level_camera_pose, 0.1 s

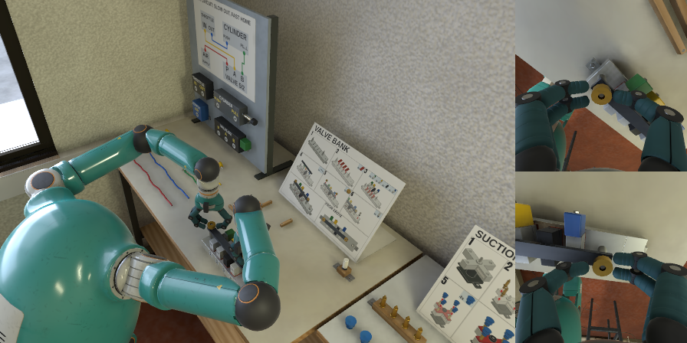R -18 967 796, 0 100 0, 74 0 -67, 30, tips 0 -24 130, 12 23 130, -12 23 131. L -139 967 965, -1 100 1, 98 1 -20, 30, tips 0 24 130, 12 -23 131, -12 -23 131. Base. Camera 1048, 1 61 79, 100 -1 0
R495742449500600500574500433030t500500500i500500500m500500500 L465742491499600501598501480030t500500500i500500500m500500500 B500500500

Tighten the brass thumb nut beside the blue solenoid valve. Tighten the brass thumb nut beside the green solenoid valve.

R495742449500600499597500477031 L465742491500600500595500531031m500501500
